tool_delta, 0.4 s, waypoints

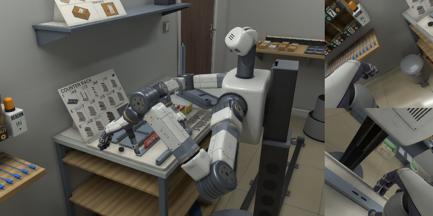R 61 716 1337, -6 100 -5, 86 3 -50, 36, tips 14 21 124, 24 72 126, 6 73 125, -10 40 66, -22 39 60. L -149 545 917, 0 100 0, 92 0 -39, 96, tips 15 12 123, 21 -106 124, 4 -106 125, -13 -107 122, -28 -104 102. Base. Camera 791, -1 40 92, 100 2 0

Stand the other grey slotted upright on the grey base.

R472506508498509500501t500500500i500500500m500499500r500500500l500500499 L501500500500500500500 B500500500
